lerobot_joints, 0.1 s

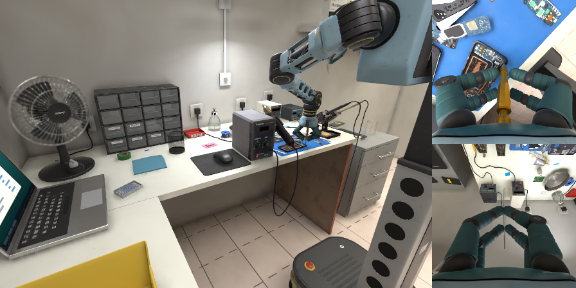R joints 117 68 -101 133 75 -78 -24, 473 -220 1169, 57 0 -82, 0 100 0, 0, tips 19 -7 130, 19 6 130, -19 9 130, -19 -7 131. L joints 66 7 -111 80 -112 64 -64, 381 -19 788, 0 0 -100, -83 -56 0, 13, tips 19 15 109, 19 -15 109, -19 -15 109, -19 15 109. Torso joints 784. Base. Camera -331 857 1214, 82 -42 -39, -46 -89 -2
{"right_j1.pos": 116.9, "right_j2.pos": 68.0, "right_j3.pos": -101.4, "right_j4.pos": 132.7, "right_j5.pos": 74.7, "right_j6.pos": -78.2, "right_j7.pos": -23.6, "right_grip.pos": 0, "right_thumb_x.pos": 18.5, "right_thumb_y.pos": -7.0, "right_thumb_z.pos": 130.5, "right_index_x.pos": 18.6, "right_index_y.pos": 6.2, "right_index_z.pos": 130.4, "right_middle_x.pos": -18.6, "right_middle_y.pos": 8.6, "right_middle_z.pos": 130.5, "right_ring_x.pos": -18.6, "right_ring_y.pos": -7.1, "right_ring_z.pos": 130.6, "left_j1.pos": 65.9, "left_j2.pos": 7.3, "left_j3.pos": -110.7, "left_j4.pos": 79.9, "left_j5.pos": -111.7, "left_j6.pos": 63.9, "left_j7.pos": -63.6, "left_grip.pos": 12, "left_thumb_x.pos": 18.6, "left_thumb_y.pos": 14.6, "left_thumb_z.pos": 108.8, "left_index_x.pos": 18.6, "left_index_y.pos": -14.8, "left_index_z.pos": 109.4, "left_middle_x.pos": -18.6, "left_middle_y.pos": -14.8, "left_middle_z.pos": 109.0, "left_ring_x.pos": -18.6, "left_ring_y.pos": 14.6, "left_ring_z.pos": 108.7, "t1.pos": 783.9, "forward.pos": 0.0, "left.pos": 0.0, "turn_left.pos": 0.0}

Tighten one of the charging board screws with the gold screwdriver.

{"right_j1.pos": 116.9, "right_j2.pos": 67.9, "right_j3.pos": -101.4, "right_j4.pos": 132.6, "right_j5.pos": 74.7, "right_j6.pos": -78.2, "right_j7.pos": -23.6, "right_grip.pos": 0, "right_thumb_x.pos": 18.5, "right_thumb_y.pos": -4.6, "right_thumb_z.pos": 129.0, "right_index_x.pos": 18.6, "right_index_y.pos": 3.1, "right_index_z.pos": 129.3, "right_middle_x.pos": -18.6, "right_middle_y.pos": 4.5, "right_middle_z.pos": 128.7, "right_ring_x.pos": -18.6, "right_ring_y.pos": -3.0, "right_ring_z.pos": 128.8, "left_j1.pos": 62.1, "left_j2.pos": 6.9, "left_j3.pos": -106.7, "left_j4.pos": 79.7, "left_j5.pos": -115.9, "left_j6.pos": 67.0, "left_j7.pos": -25.4, "left_grip.pos": 12, "left_thumb_x.pos": 18.6, "left_thumb_y.pos": 15.0, "left_thumb_z.pos": 108.8, "left_index_x.pos": 18.6, "left_index_y.pos": -14.8, "left_index_z.pos": 109.1, "left_middle_x.pos": -18.6, "left_middle_y.pos": -14.5, "left_middle_z.pos": 109.2, "left_ring_x.pos": -18.6, "left_ring_y.pos": 14.3, "left_ring_z.pos": 108.9, "t1.pos": 783.7, "forward.pos": 0.0, "left.pos": 0.0, "turn_left.pos": 0.0}
